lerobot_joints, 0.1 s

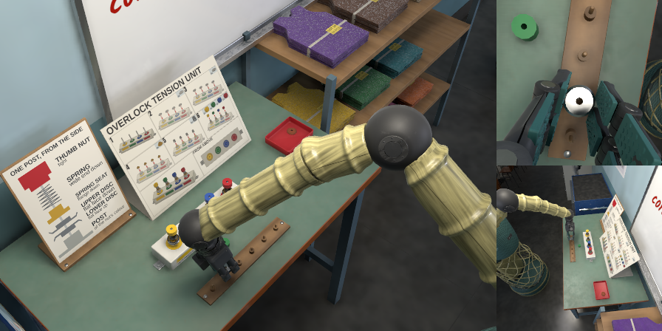R joints 130 -13 39 89 -42 -60 145, 704 157 59, 4 -27 -96, -99 -14 0, 29. Torso joints 587. Camera 31 509 1291, 56 -36 -75, -54 -84 -1
{"j1.pos": 129.9, "j2.pos": -12.9, "j3.pos": 38.6, "j4.pos": 89.1, "j5.pos": -42.2, "j6.pos": -59.9, "j7.pos": 145.5, "grip.pos": 26, "t1.pos": 587.3}

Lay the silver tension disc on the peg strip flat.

{"j1.pos": 129.9, "j2.pos": -14.3, "j3.pos": 37.9, "j4.pos": 88.7, "j5.pos": -42.5, "j6.pos": -60.4, "j7.pos": 146.1, "grip.pos": 24, "t1.pos": 587.4}
